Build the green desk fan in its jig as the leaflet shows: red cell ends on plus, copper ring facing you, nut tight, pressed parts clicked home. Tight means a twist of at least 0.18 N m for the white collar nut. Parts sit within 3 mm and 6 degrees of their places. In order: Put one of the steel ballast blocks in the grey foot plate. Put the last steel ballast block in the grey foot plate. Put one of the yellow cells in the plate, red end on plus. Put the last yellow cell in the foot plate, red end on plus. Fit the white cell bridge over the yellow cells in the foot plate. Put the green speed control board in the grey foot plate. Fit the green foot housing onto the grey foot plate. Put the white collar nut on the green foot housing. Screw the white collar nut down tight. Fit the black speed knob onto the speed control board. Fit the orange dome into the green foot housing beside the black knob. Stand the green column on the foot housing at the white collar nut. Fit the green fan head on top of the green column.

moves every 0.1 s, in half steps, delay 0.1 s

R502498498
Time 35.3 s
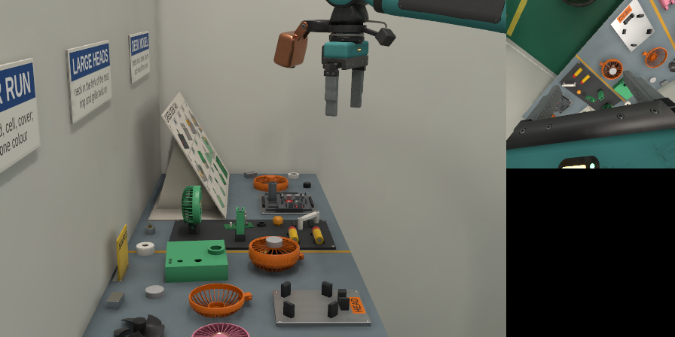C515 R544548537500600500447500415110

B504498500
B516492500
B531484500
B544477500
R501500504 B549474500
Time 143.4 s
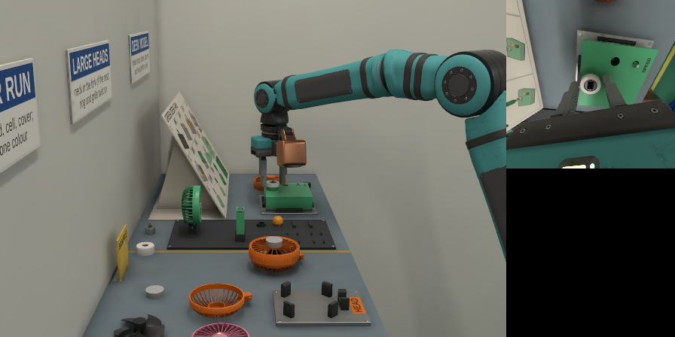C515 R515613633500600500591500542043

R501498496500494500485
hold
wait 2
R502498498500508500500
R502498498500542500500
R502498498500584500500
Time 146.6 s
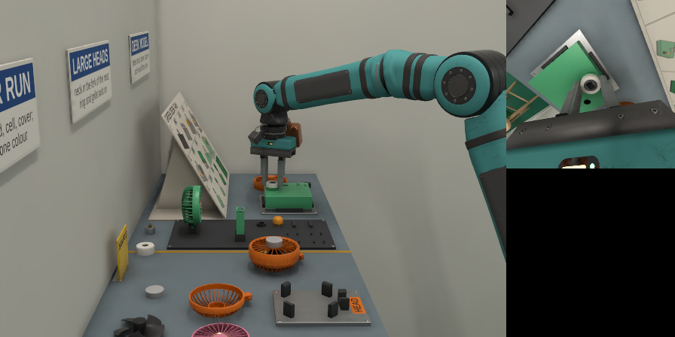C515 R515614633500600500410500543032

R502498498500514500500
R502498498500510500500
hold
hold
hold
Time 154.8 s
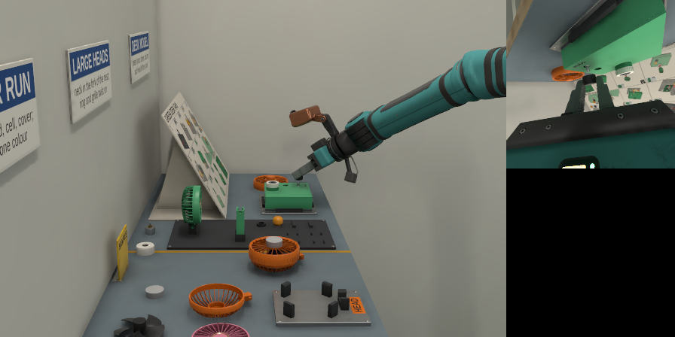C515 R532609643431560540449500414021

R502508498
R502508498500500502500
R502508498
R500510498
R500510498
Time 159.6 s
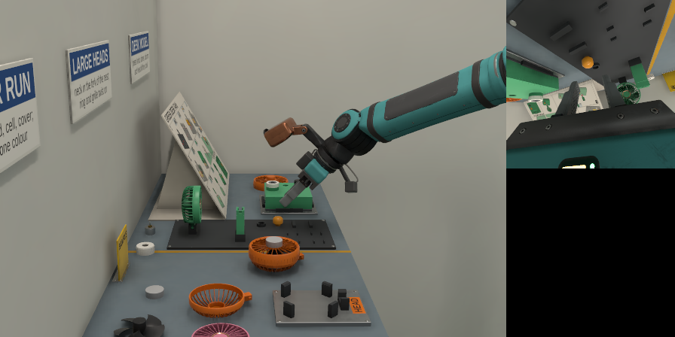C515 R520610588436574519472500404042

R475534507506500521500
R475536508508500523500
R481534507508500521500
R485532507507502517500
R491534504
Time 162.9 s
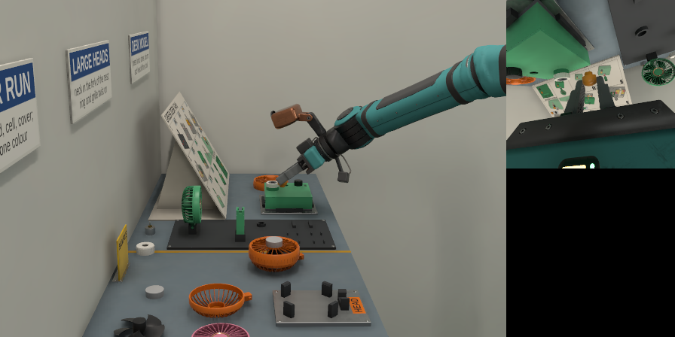C515 R519604620424562521473500404022

R521504630500498500500
R519514617
R515528585
R509538553
R504530524
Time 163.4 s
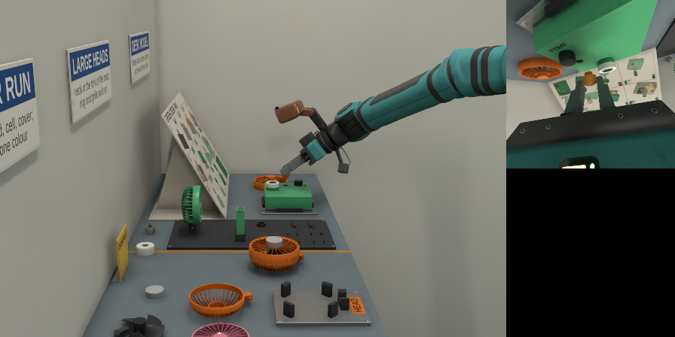C515 R522607641424562520474499403022

R503518508
hold
hold
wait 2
R500500498
R499502496
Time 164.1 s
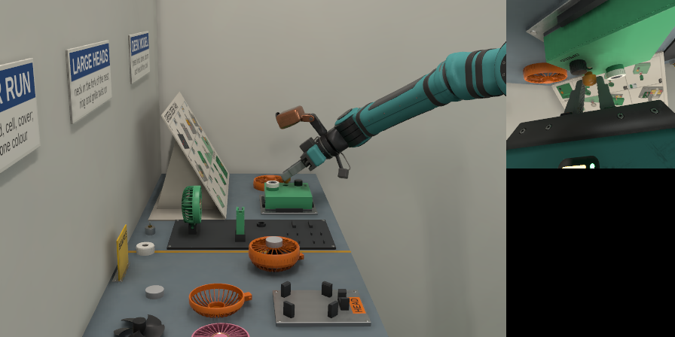C515 R523610643424562520474500403022

R499506496
R499508496
R499510496
R500510498
R500508498
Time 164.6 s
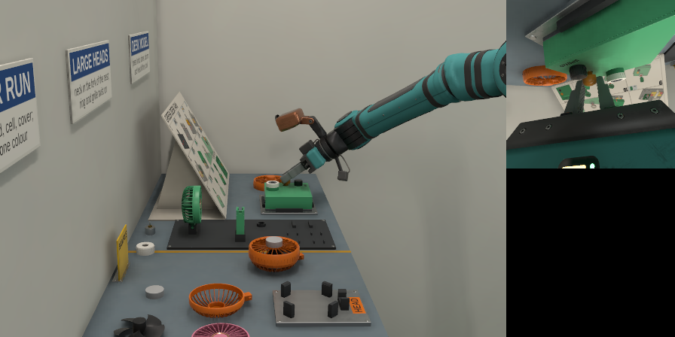C515 R523612643424562520474500403022

R502504498502502500500
hold
hold
hold
hold
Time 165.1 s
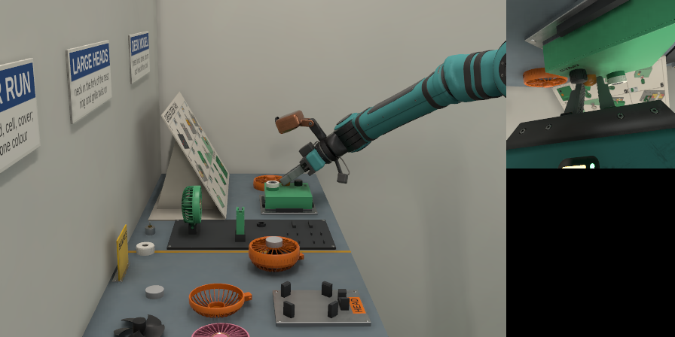C515 R523614643424562521473500404022

R500502498
R500508498
R500514498
R500518498
hold
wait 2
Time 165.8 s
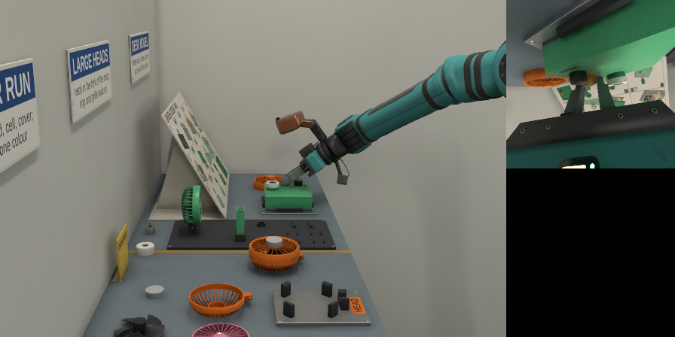C515 R523614643424561522473501404022

R500508498500500498500
R500500498500500500500
R500498498
R500496498500500500510
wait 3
R501492496
R500468490
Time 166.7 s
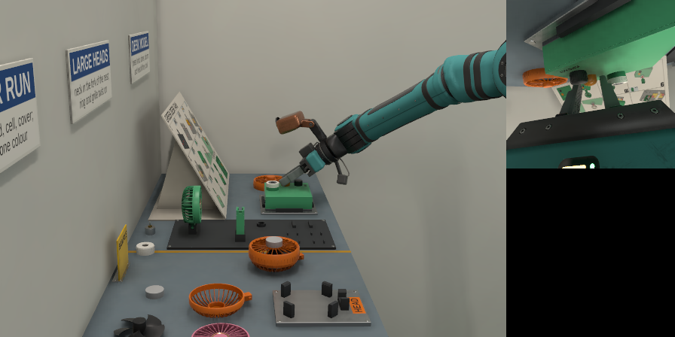C515 R522614643424561522473500404032

R496442476
R486434442500496498500
R475444403499492496503
R466468374499488492500
R461482359498484490505
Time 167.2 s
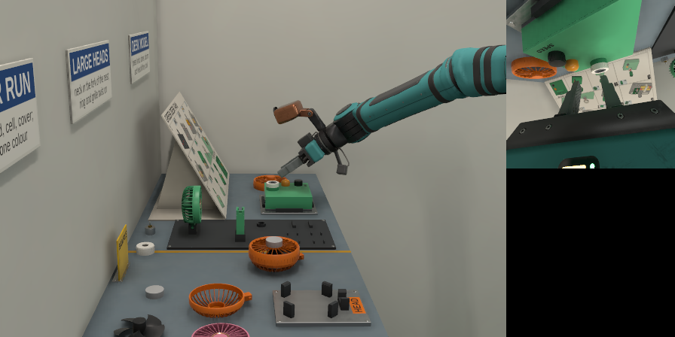C515 R519605631424562519476501403035

R460492355498482488500
R462498352498482488503
R461502350498482488500
R461504350498482488500
R462504352498480488500
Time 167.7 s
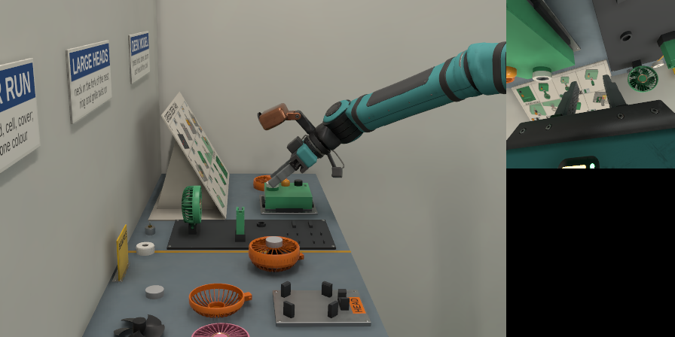C515 R512605603428568510487501401043

R462506352498480488500
R462506354498482490500
R463506358498484490500
R467504372497486492500
R473502391
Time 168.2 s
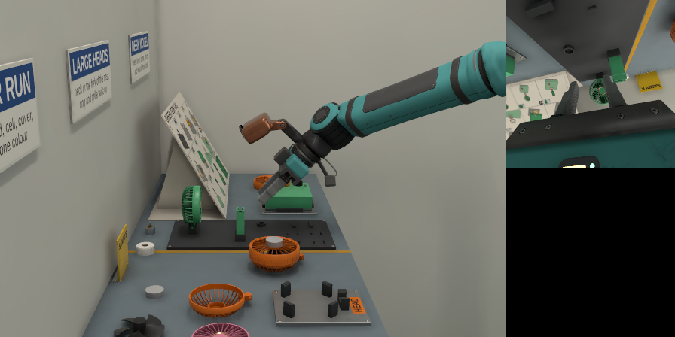C515 R505606578432573502498501400043

R481500426498494498500
R491498459
hold
hold
hold
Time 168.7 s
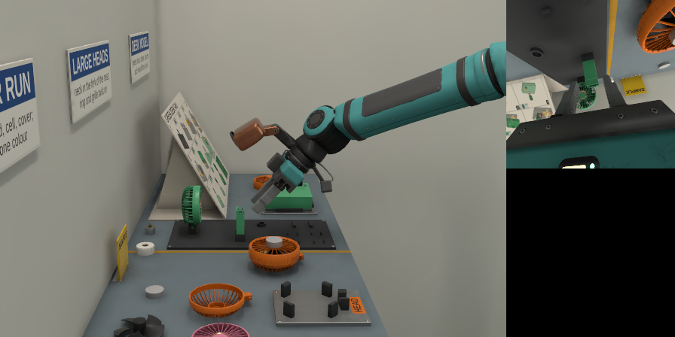C515 R502606566433574499501500400043

R489510498500498510500
R477524498500494522500
R465536500499494529500
R462540501499494529500
R462534501500496520500
R463530498
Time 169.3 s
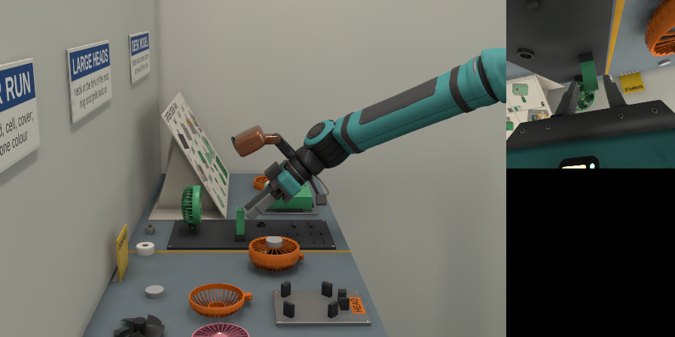C515 R497611566425566497504500400043

R473520499
hold
hold
R500498498500500500460
R502498500500500500460
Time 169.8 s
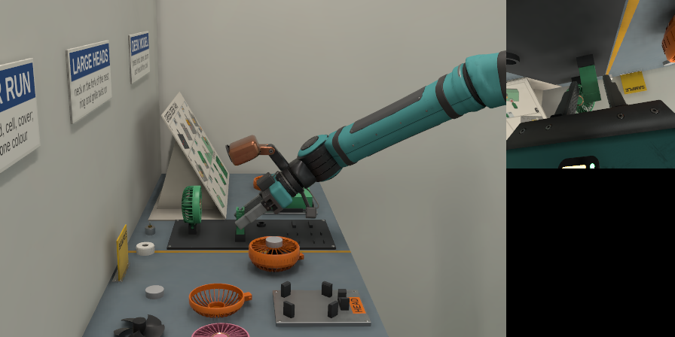C515 R492615566421562496505500400043

R502498500500500500460
R502498500500500500474
hold
hold
R502468500
R503438506
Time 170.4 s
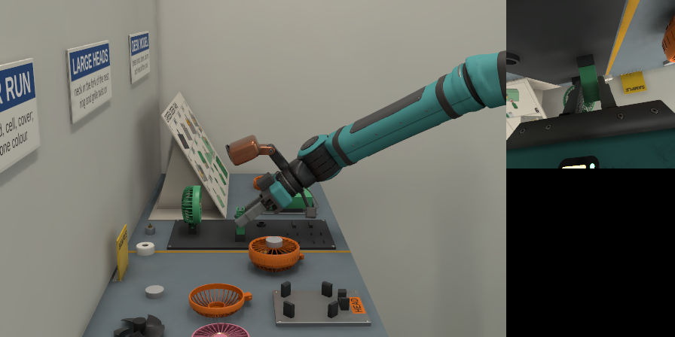C515 R492615566421562496505500400026

R515418538
R528418576
R538430613500504502500
R544444632
R545454638502506500500
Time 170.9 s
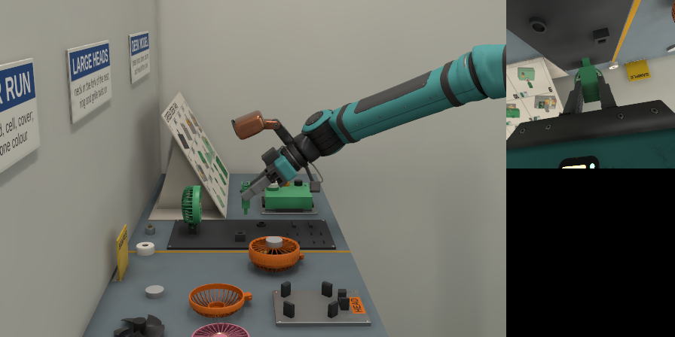C515 R497601580421561496505500400026

R545464640
R546468642502506500500
R548472644
R548478644500506500500
R548484644
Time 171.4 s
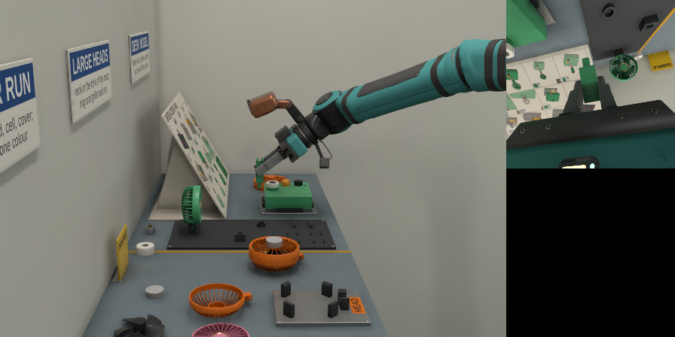C515 R505595608421562499502500400026

R544492636500504500500
R540502623502504500500
R531518592
R521532559
R511528530
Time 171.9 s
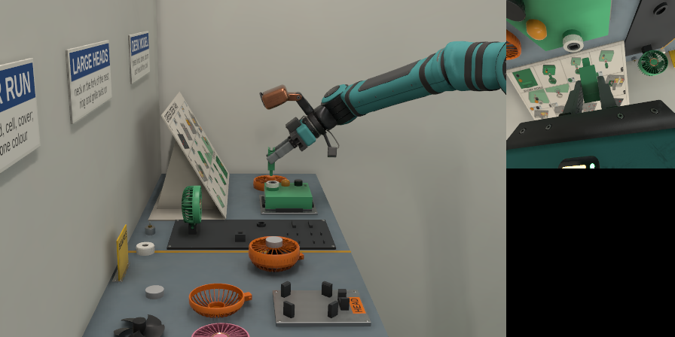C515 R513597631421562501499500400026

R506518511
hold
hold
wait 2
R500498498
R500502498500498498500
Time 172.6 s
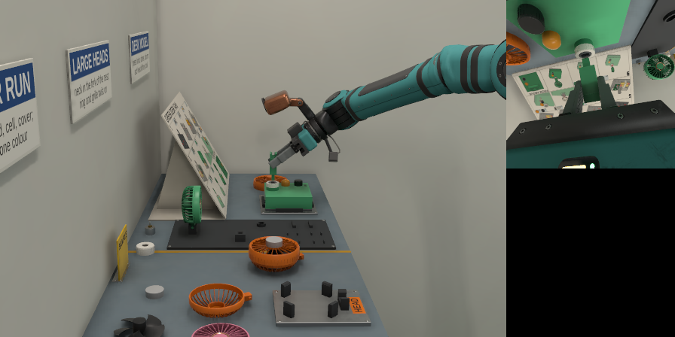C515 R513599633421562501499501400026

R497508496
R499510496
R499512496
R502510498
R502510498
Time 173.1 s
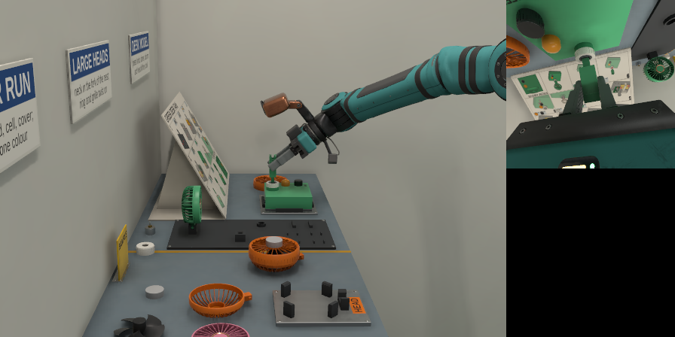C515 R513601633422563500500500400026

R500510498
R500510498
R500510498
R502508498
R502504498
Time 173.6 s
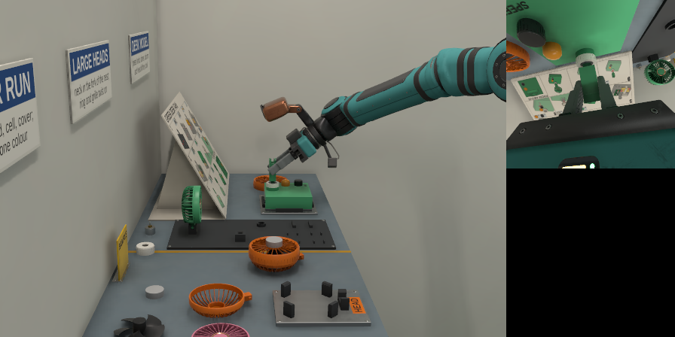C515 R513604633422563500500500400026

hold
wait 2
R500502498
R500508498
R500514498
R500516498
